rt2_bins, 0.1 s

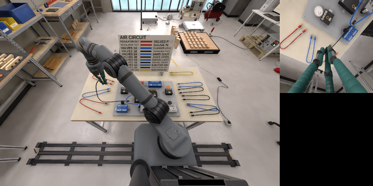R 490 454 231, -3 -3 -100, -28 -96 3, 15. Base. Head 0 57. Camera 10 169 816, 54 0 -84, 0 -100 0

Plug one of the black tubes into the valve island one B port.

0 125 114 127 116 131 128 255 128 128 128 128 128
